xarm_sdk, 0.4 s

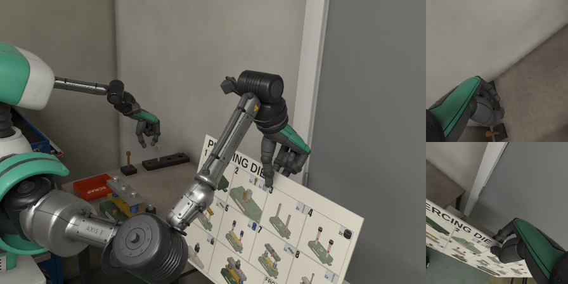R 443 -439 403, -18 -1 -98, 98 2 -18, 0, tips 16 39 124, 25 50 126, 7 51 124, -10 43 56, -22 42 51. L 592 324 146, 0 -1 -100, -100 1 0, 7, tips 16 -31 124, 16 -62 124, 6 -44 73, -10 -40 65, -21 -39 59. Base. Camera -213 -1112 907, 55 73 -42, 81 -58 4
right.set_servo_cartesian([443.4, -438.8, 403.4, -169.5, 0.4, 91.2])
right.set_gripper_position(0)
right.move_thumb(16.2, 39.0, 124.0)
right.move_index(24.8, 50.1, 125.6)
right.move_middle(7.3, 51.5, 124.5)
right.move_ring(-10.2, 42.8, 56.1)
right.move_little(-21.9, 41.8, 50.7)
left.set_servo_cartesian([592.3, 323.7, 146.2, -179.9, -0.8, -90.3])
left.set_gripper_position(63)
left.move_thumb(15.7, -30.6, 123.5)
left.move_index(16.5, -61.6, 124.3)
left.move_middle(6.1, -43.9, 73.5)
left.move_ring(-9.9, -40.0, 65.3)
left.move_little(-21.0, -38.9, 58.6)
base.move(0.0, 0.0, 0.0)

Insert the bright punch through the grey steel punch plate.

right.set_servo_cartesian([442.8, -438.6, 404.8, -169.4, 0.4, 91.2])
right.move_thumb(24.8, 75.1, 104.0)
right.move_index(16.9, 29.1, 114.6)
right.move_middle(4.5, 37.3, 115.8)
right.move_ring(-10.6, 42.3, 55.9)
right.move_little(-21.3, 41.0, 51.4)
left.set_servo_cartesian([643.1, 371.3, 143.4, -180.0, -0.7, -90.3])
left.set_gripper_position(120)
left.move_thumb(14.7, -26.6, 124.1)
left.move_index(14.8, -67.5, 125.6)
left.move_middle(6.1, -43.5, 74.1)
left.move_ring(-9.9, -40.3, 65.7)
left.move_little(-21.5, -38.9, 59.3)
base.move(0.1, 0.1, 0.0)
